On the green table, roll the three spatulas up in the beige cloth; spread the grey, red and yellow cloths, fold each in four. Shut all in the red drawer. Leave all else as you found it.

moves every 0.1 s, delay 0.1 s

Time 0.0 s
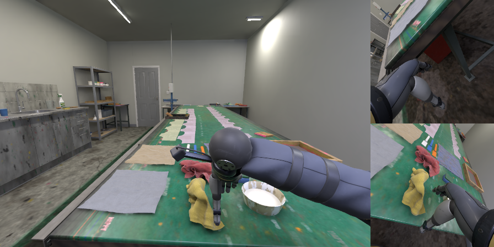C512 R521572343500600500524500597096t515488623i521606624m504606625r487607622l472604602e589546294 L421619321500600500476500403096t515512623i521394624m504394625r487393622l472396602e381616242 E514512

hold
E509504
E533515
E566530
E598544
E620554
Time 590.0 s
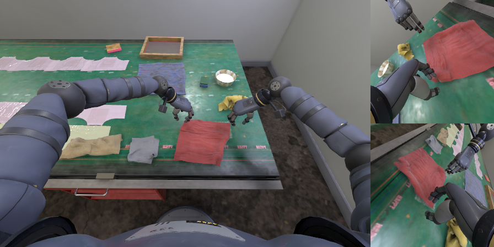C555 R562644354509600501400509504030t515525624i524570625m506569625r491540566l479539560e613590285 L496652366491600499400491497030t515476625i524431625m506431625r490460566l479461559e424570319 E500555

hold
hold
R499499500
hold
R500500500 L500503500
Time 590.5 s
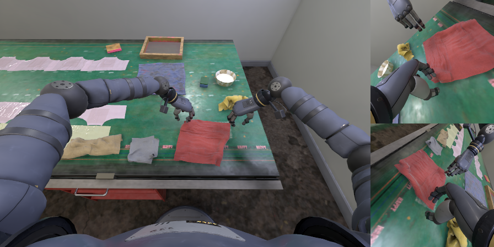C555 R561643353509600500400509504030t515525624i524570625m506569625r491540566l479539560e613590284 L497653366491600499400491497030t515476625i524431625m506431625r490460566l479461559e425570319 E500555

L499507501
L498510502
L498511502
L498510502500501501500
L499508501
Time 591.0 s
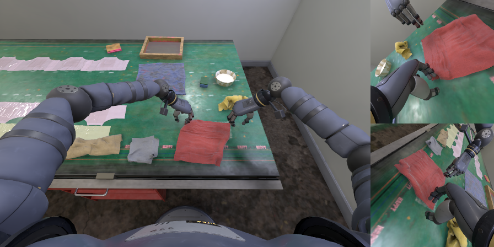C555 R561644353509600500400509504030t515525624i524570625m506569625r491540566l479539560e613590284 L496658367491600499400491497030t515476625i524431625m506431625r490460566l479461559e426573319 E500555

L500504501
hold
hold
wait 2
L500501500
L500502500
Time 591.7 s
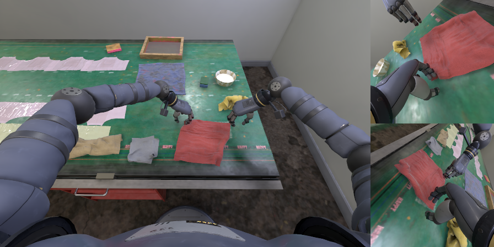C555 R561644353509600500400509504030t515525624i524570625m506569625r491540566l479539560e613590284 L496659368491600499400490497030t515476625i524431625m506431625r490460566l479461559e428575318 E500555

L500503499
L499503499
hold
L499503500500500500500i500499501
hold
hold
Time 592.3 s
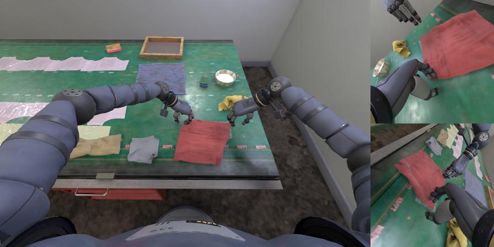C555 R561644354509600500400509504030t515525624i524570625m506569625r491540566l479539560e613590285 L496660368491600500400491497029t515476625i524432625m506431625r490460566l479461559e428576319 E500555

hold
L497503500
L495503500
L492503500i500498500
L490503501
L488503501i500502500
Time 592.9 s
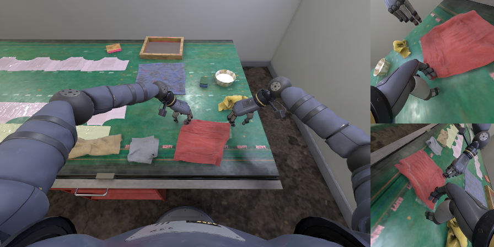C555 R561644354509600500400509504030t515525624i524570625m506569625r491540566l479539560e613590285 L494659368492600500400492497033t515476625i524426626m506431625r490460566l479461559e426576318 E500555

L486503501
L486502502i500507499
L487502502i499509499
L487502502i499508499
L488501501i499506499
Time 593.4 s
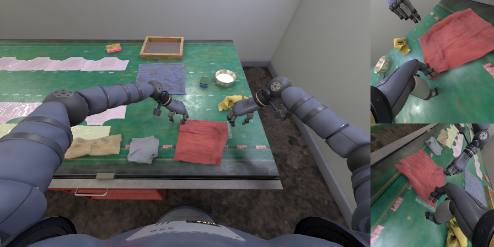C555 R561644353509600500400509504030t515525624i524570625m506569625r491540566l479539560e613590284 L489660368491600500400491497031t515476625i524430626m506431625r490460566l479461559e423576317 E500555

L489501501
L489501501
L489501501
L489501501i500501500
L489501501i500501500
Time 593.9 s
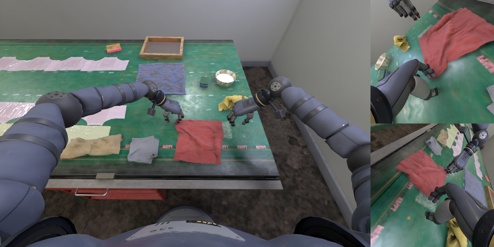C555 R561644353509600500400509504030t515525624i524570625m506569625r491540566l479539560e613590284 L483660369491600500400491497029t515476625i524433625m506430625r490460566l479461559e419576316 E500555

L489501501i500499500m500501500
L490501501
L490501501
L490502501
L492502501
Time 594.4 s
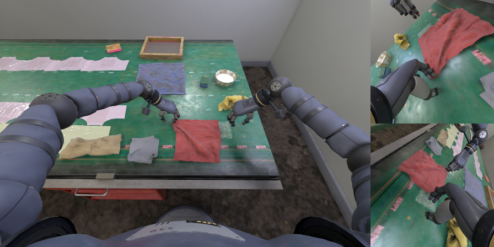C555 R561644353509600500400509504030t515525624i524570625m506569625r491540566l479539560e613590285 L477660370491600500400491497030t515476625i524430625m506431625r490460566l479461559e416576315 E500555

L494502501
hold
Li499504499
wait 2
R495500494t500504500i500496500m500495500 L498493500t500495499i500505500m500505500
R491500487 L499485500i500504500
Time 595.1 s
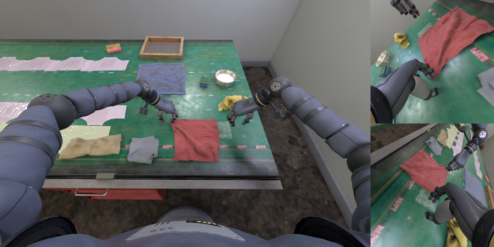C555 R561644353509600500400509504030t515525624i524570625m506569625r491540566l479539560e613590285 L476660370491600500400491497030t515476625i523430625m506431625r490460566l479461559e415576315 E500555

R488499481t500504500i499496500 L501481500t500496500i500503501
R486499477i499499500m500498499r500500499 L501481498t500496499i500501500m500501499
R486500478t500508498i499496499m500496498r499500497l500500498 L501485493t500499500i500501500m500500501
R487501481t500501500i500499500m500499500r499500500l501500500 L503490488m500500501
R487501483499500499500t500504499i500497500m500497500r500500499l500500499 L503494480500500501500e487487497
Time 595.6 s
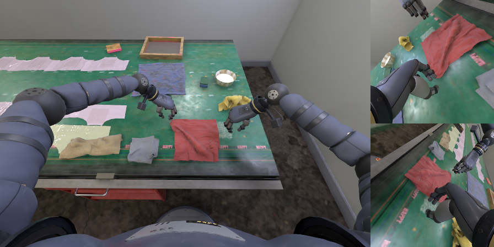C555 R554643344509600501400509504019t515530624i523565625m506563624r490541565l479539559e616590280 L476651369491600500400491497019t515469624i523435625m506436625r490460566l479461559e411571314 E500555

R488501484t500497501i501501501m500502501r500500501l500500501 L505495473e486484497
R489501484500500499500r500500501e503498497 L506495468500499501500t500501500m500500499e485486495
R490501485500500499500i500501500 L507495464e486488495
R490502486500500499500 L507496462500500501500e487486495
R489503485499500499500 L507498461
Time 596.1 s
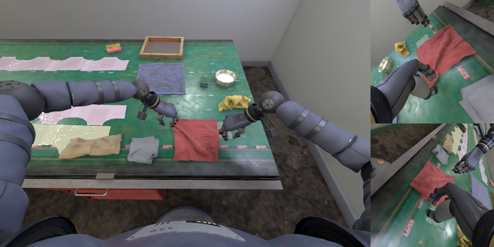C555 R548644335511599500401511504019t515530624i524564625m506564625r490540566l478539560e618590277 L479648353489599500401489497020t515471624i523435625m506436625r490460566l479461559e403564312 E500555

R489502486 L507499463499500501500
R489503486 L506499466
R490505485 L507501469
R490508484 L507505472e501495501
R490511485 L506510473
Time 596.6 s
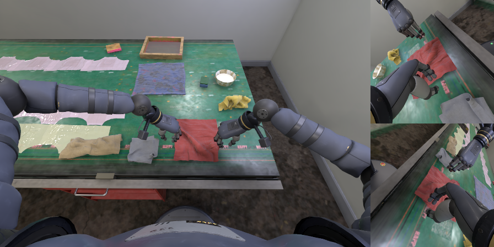C555 R542646326512599499401512504019t515530624i524564625m506564625r490540566l478539560e618592275 L482647334488599500401488497021t515471624i523435625m506436625r490460566l479461559e399558311 E500555

R490514486 L506513474
R492513488 L505513478
R494510491 L504510485
R497505496 L503506492
hold
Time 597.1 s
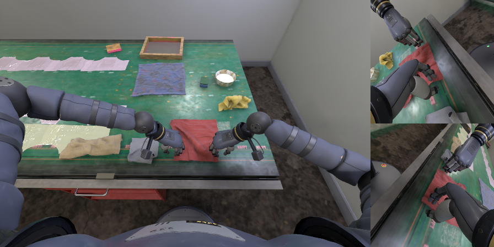C555 R537653320512599499401512504019t515530624i524564625m506564625r490540566l478539560e617595273 L485654321488599500401488497021t515471624i523435625m506436625r490460566l479461559e401561311 E500555

R500500500
hold
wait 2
L499499500
hold
L499500500
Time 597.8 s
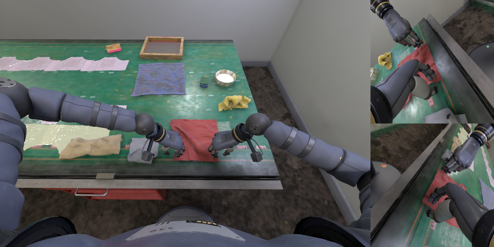C555 R537653319512599499401512504019t515530624i524564625m506564625r490540566l478539560e617595273 L485654321488599499401488497021t515471624i523435625m506436625r490460566l479461559e400561311 E500555

hold
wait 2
R501503500 L501502500
R501506500501500499500 L501505500
R502510500 L501508500
R502512500 L501510500
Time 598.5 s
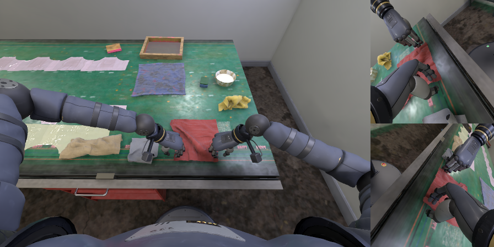C555 R537655319513599500401513504019t515530624i524564625m506564625r490540566l478539560e617596272 L485656321488599499401488497021t515471624i523435625m506436625r490460566l479461559e401562311 E500555

R502510500 L501509500
R501507500 L500506500
L500503500
hold
R500500500
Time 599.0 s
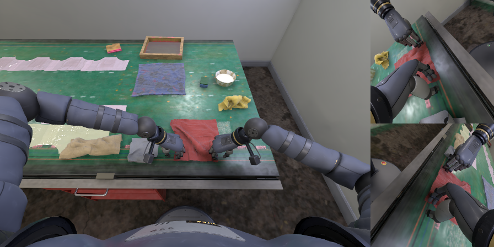C555 R538659319513599500401513504019t515530624i524564625m506564625r490540566l478539560e616597272 L486659321488599499401488497021t515471624i523435625m506436625r490460566l479461559e402565311 E500555

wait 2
R500501500 L500501500
L499502500
R500501500 L499502500
R500501500 L500502500
L500502500
R500501499 L499502500
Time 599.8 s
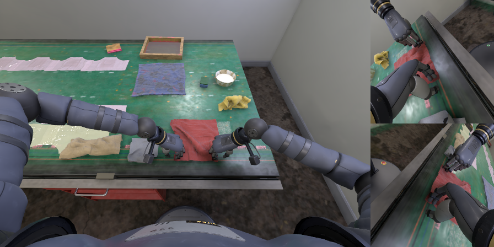C555 R538659320513599500401513504019t515530624i524564625m506564625r490540566l478539560e616597272 L486660321488599499401488497020t515471624i523436625m506436625r490460566l479461559e402565311 E500555

L499502500
R500501500
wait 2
R501501500 L498502499
R502501499 L497502499i501500501
R502501499i501501501 L495502498i501500501
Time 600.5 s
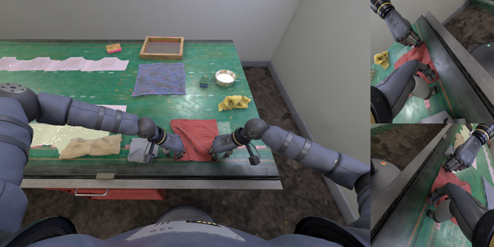C555 R538660319512599500401512504019t515530624i523564625m506564625r490540566l478539560e616597272 L486660321488599499401488497020t515471624i523436625m506436625r490460566l479461559e402565311 E500555

R503502498 L493502496
R504502497 L491503495500501501500
R505502496 L491502495
R505501496 L491502494i500503499
R505502497 L491502495500500501500i500504499
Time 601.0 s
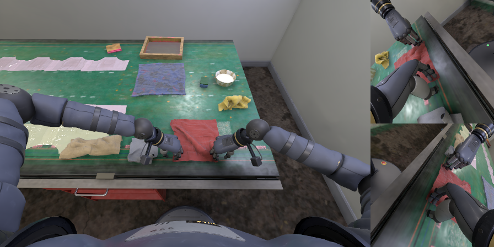C555 R540659319512599500401512504020t515530624i524566626m506564625r490540566l478539560e618596270 L483659320488599500401488497022t515471624i524433626m506436625r490460566l479461559e399565310 E500555

R504502498i500498499 L492501496
R504502497 L492501496
R504500497 L492501496i499503499
R504500497 L492500496i499502499
R503500498 L493500497
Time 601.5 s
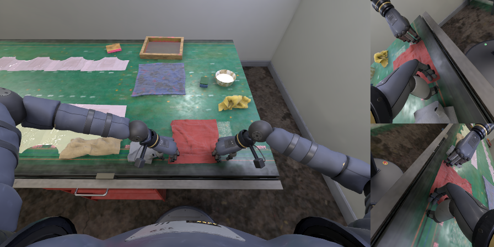C555 R542660317513599500401513504019t515530624i524564625m506564625r490540566l478539560e619595269 L479660317488599500401488497020t515471624i524436626m506436625r490460566l479461559e396564307 E500555

R502501499 L495500498
L497500498i500499500
L499500499
Ri499500500 Li500498500
hold
